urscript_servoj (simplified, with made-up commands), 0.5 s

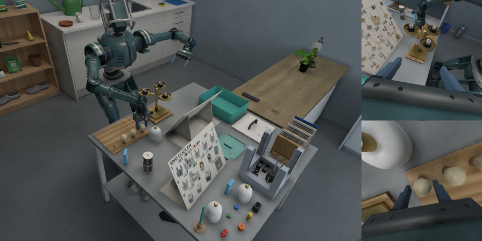R joints 84 37 -104 79 89 -73 -128, 527 -221 58, -2 0 -100, -16 -99 1, 56. L joints 66 86 -57 111 -41 68 -62, 394 263 309, 14 -81 -57, -99 -17 0, 99. Torso joints 366. Base. Camera 1527 -1063 1193, -48 61 -63, 74 67 8
right: servoj([1.4683, 0.6413, -1.8141, 1.3749, 1.5578, -1.2744, -2.2321])
right: rq_move(126)
left: servoj([1.1435, 1.5070, -1.0029, 1.9426, -0.7205, 1.1842, -1.0791])
left: rq_move(25)
set_torso([0.366])
set_base([0.000, 0.000, 0.0000])

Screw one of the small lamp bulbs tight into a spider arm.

right: servoj([1.4635, 0.6392, -1.8142, 1.3716, 1.5545, -1.2708, -2.2316])
right: rq_move(218)
set_base([0.000, 0.000, 0.0002])
